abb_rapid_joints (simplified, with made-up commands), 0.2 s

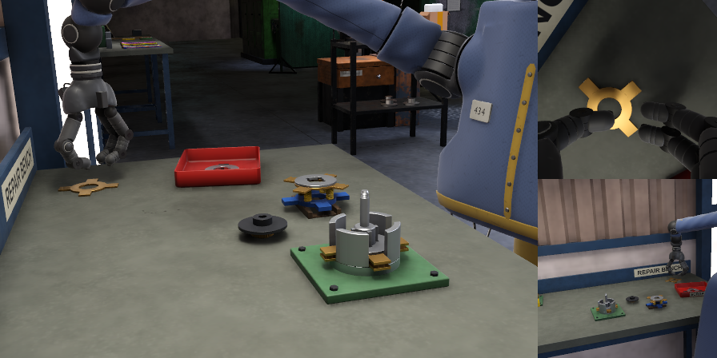R joints 127 31 -135 79 -73 34 -74, 897 -367 41, 0 -1 -100, -92 -40 0, 29, tips 0 -26 158, 15 25 160, -15 25 160. Torso joints 465. Base. Camera 1172 902 347, -45 -85 -27, -88 48 -4
MoveAbsJ [126.9,31.5,-134.8,78.7,-73.5,33.9,-73.5], v10, fine, tool0;
g_MoveTo 28.7;
Set_thumb [0.0,-26.5,158.3];
Set_index [15.2,24.8,159.9];
Set_middle [-15.2,24.6,160.1];
Set_torso [465.3];
Set_base [0.0,0.0,0.0];

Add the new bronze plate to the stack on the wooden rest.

MoveAbsJ [126.8,31.6,-134.7,79.0,-73.3,33.7,-73.3], v20, fine, tool0;
g_MoveTo 28.0;
Set_thumb [0.0,-26.7,158.3];
Set_index [15.2,24.7,160.0];
Set_middle [-15.2,24.9,159.9];
Set_base [0.0,-0.1,0.0];
